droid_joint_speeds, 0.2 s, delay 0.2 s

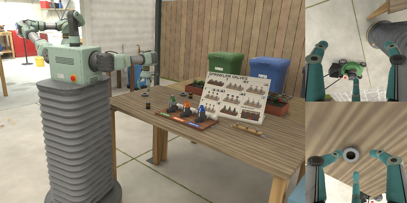R joints 89 21 -101 63 -115 95 18, 617 -157 73, -1 0 -100, -100 8 1, 75, tips 0 -46 147, 40 23 147, -40 23 146. L joints -9 116 26 121 -95 108 -86, 334 387 313, 0 0 -100, 0 -100 0, 142, tips 0 82 147, 71 -41 147, -71 -41 147. Torso joints 401. Base. Camera -1131 -1144 644, 84 44 -32, 47 -88 2

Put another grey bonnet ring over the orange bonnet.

[-0.04, -0.02, 0.00, -0.04, 0.02, -0.07, -0.22, 0.47, 0.000, 0.000, 0.000, 0.000, 0.000, 0.000, 0.000, 0.000, 0.000, 0.00, 0.00, 0.00, 0.00, 0.00, 0.00, 0.00, 0.00, 0.000, 0.000, 0.000, 0.000, 0.000, 0.000, 0.000, 0.000, 0.000, 0.000, 0.000, 0.000, 0.00]
